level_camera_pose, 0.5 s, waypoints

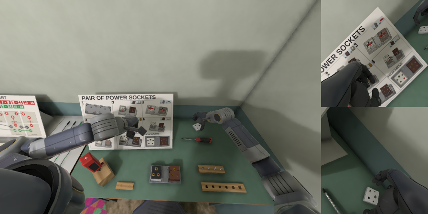R 255 594 438, 0 100 -1, -26 1 97, 68, tips 15 5 125, 24 88 125, 7 88 125, -10 40 66, -22 39 59. L -130 470 294, 0 100 0, -17 0 -99, 4, tips 17 -33 107, 18 -61 108, 6 -43 74, -10 -40 66, -21 -39 60. Base. Camera 693, 0 70 71, 100 0 0
R564649359500600499474501597068t500500500i500500500m500500500r500500500l500500500 L468618324500600500483500401004t500500500i500500500m500500500r500500500l500500500 B500500500

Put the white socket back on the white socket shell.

R571661370500600500459500591068r500499500 Lm500499500l500500499
